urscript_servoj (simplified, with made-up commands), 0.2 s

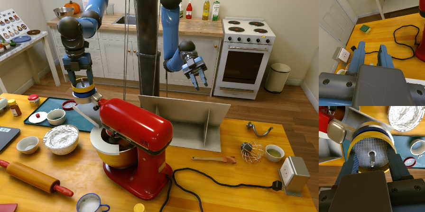R joints -22 74 34 0 -108 0, 702 39 370, 0 0 -100, 38 -93 0, 57. L joints 32 6 130 0 -66 -35, 533 493 360, 80 49 -34, 26 -80 -54, 27. Torso joints 838. Base. Camera 1335 587 837, -76 -26 -60, -33 94 1
right: servoj([-0.3883, 1.2984, 0.5916, 0.0019, -1.8920, -0.0001])
right: rq_move(99)
left: servoj([0.5503, 0.1036, 2.2694, 0.0004, -1.1519, -0.6081])
left: rq_move(181)
set_torso([0.838])
set_base([0.000, 0.000, 0.0000])

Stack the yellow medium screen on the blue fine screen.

right: servoj([-0.3883, 1.2878, 0.5919, 0.0018, -1.8802, -0.0002])
right: rq_move(92)
left: servoj([0.5510, 0.1039, 2.2703, 0.0013, -1.1540, -0.6082])
set_base([0.000, 0.000, 0.0001])
